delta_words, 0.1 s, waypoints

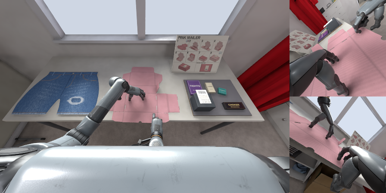R 69 673 203, 8 91 40, 15 -40 90, 29, tips 17 16 108, 27 77 109, 6 44 75, -13 40 67. L -65 649 382, 1 100 1, -99 2 -15, 89, tips 17 6 124, 28 -97 125, 6 -101 123, -17 -99 121. Base. Camera 666, 0 85 53, 100 0 0

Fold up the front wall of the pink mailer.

R down 1 away 2 tipaway 0 open 1t500501500i500500500m500500500r500500500 L left 3 down 15 near 2 tipnear 1 close 3t500496501i500499500m500502501r500500500 B500500500
